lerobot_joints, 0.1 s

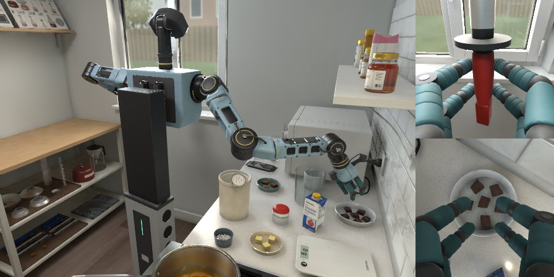R joints -38 40 65 78 54 -65 83, 189 -776 116, 32 -37 -87, -75 -66 1, 28, tips 19 -23 130, 19 21 130, -19 21 130, -19 -21 130. L joints 52 106 -90 132 -50 -53 -135, 472 444 316, 98 20 0, 20 -98 0, 19, tips 19 16 130, 19 -19 130, -19 -18 131, -19 16 131. Torso joints 888. Base. Camera -869 -854 650, 78 54 -33, 57 -82 -1
{"right_j1.pos": -38.5, "right_j2.pos": 40.5, "right_j3.pos": 65.1, "right_j4.pos": 77.5, "right_j5.pos": 54.3, "right_j6.pos": -64.6, "right_j7.pos": 83.2, "right_grip.pos": 25, "right_thumb_x.pos": 18.6, "right_thumb_y.pos": -23.4, "right_thumb_z.pos": 130.5, "right_index_x.pos": 18.6, "right_index_y.pos": 20.9, "right_index_z.pos": 130.3, "right_middle_x.pos": -18.6, "right_middle_y.pos": 20.9, "right_middle_z.pos": 130.3, "right_ring_x.pos": -18.6, "right_ring_y.pos": -20.9, "right_ring_z.pos": 130.3, "left_j1.pos": 51.9, "left_j2.pos": 106.0, "left_j3.pos": -90.4, "left_j4.pos": 132.0, "left_j5.pos": -49.8, "left_j6.pos": -53.1, "left_j7.pos": -135.5, "left_grip.pos": 17, "left_thumb_x.pos": 18.6, "left_thumb_y.pos": 15.6, "left_thumb_z.pos": 129.9, "left_index_x.pos": 18.6, "left_index_y.pos": -19.2, "left_index_z.pos": 130.3, "left_middle_x.pos": -18.6, "left_middle_y.pos": -18.0, "left_middle_z.pos": 130.9, "left_ring_x.pos": -18.6, "left_ring_y.pos": 15.8, "left_ring_z.pos": 130.5, "t1.pos": 887.8, "forward.pos": 0.0, "left.pos": 0.0, "turn_left.pos": 0.0}

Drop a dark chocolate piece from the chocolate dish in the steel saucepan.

{"right_j1.pos": -33.5, "right_j2.pos": 41.1, "right_j3.pos": 59.1, "right_j4.pos": 66.1, "right_j5.pos": 57.5, "right_j6.pos": -58.1, "right_j7.pos": 72.6, "right_grip.pos": 32, "right_thumb_x.pos": 18.6, "right_thumb_y.pos": -26.0, "right_thumb_z.pos": 131.2, "right_index_x.pos": 18.6, "right_index_y.pos": 25.7, "right_index_z.pos": 131.4, "right_middle_x.pos": -18.6, "right_middle_y.pos": 25.7, "right_middle_z.pos": 131.4, "right_ring_x.pos": -18.6, "right_ring_y.pos": -25.7, "right_ring_z.pos": 131.4, "left_j1.pos": 51.9, "left_j2.pos": 106.0, "left_j3.pos": -90.4, "left_j4.pos": 132.0, "left_j5.pos": -49.8, "left_j6.pos": -53.2, "left_j7.pos": -135.5, "left_grip.pos": 3, "left_thumb_x.pos": 18.5, "left_thumb_y.pos": -13.3, "left_thumb_z.pos": 113.6, "left_index_x.pos": 18.6, "left_index_y.pos": 22.8, "left_index_z.pos": 102.3, "left_middle_x.pos": -18.6, "left_middle_y.pos": 24.9, "left_middle_z.pos": 101.2, "left_ring_x.pos": -18.6, "left_ring_y.pos": -23.3, "left_ring_z.pos": 103.5, "t1.pos": 888.0, "forward.pos": 0.0, "left.pos": 0.0, "turn_left.pos": 0.0}
